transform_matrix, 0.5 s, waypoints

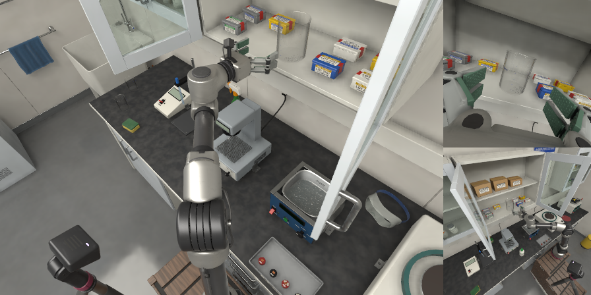R 832 285 708, 100 0 -8, 0 -100 -1, 112. Camera 231 -255 1219, 37 52 -77, 73 -67 -10
matrix: 0.080 -0.001 0.997 0.832 -0.007 -1.000 0.000 0.285 0.997 -0.007 -0.080 0.708; gripper: 0.112

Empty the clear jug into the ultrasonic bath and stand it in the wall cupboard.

done
